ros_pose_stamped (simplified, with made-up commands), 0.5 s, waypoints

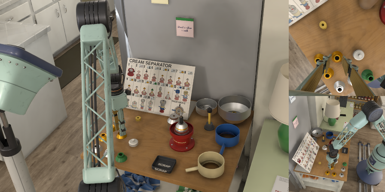R 752 -32 788, 0 0 -100, -92 -39 0, 46. Base. Camera -825 -172 1992, 84 0 -54, -6 -100 -8
pose: {position: {x: 0.7524, y: -0.0319, z: 0.7878}, orientation: {x: -0.833, y: 0.554, z: 0.001, w: 0.001}}
gripper: {position: 0.0459}
base: {forward: 0.0000, left: 0.0000, turn_left: 0.000}

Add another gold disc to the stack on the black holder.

pose: {position: {x: 0.7522, y: -0.0321, z: 0.7812}, orientation: {x: -0.833, y: 0.553, z: 0.000, w: 0.001}}
gripper: {position: 0.0239}
base: {forward: 0.0000, left: 0.0001, turn_left: 0.000}
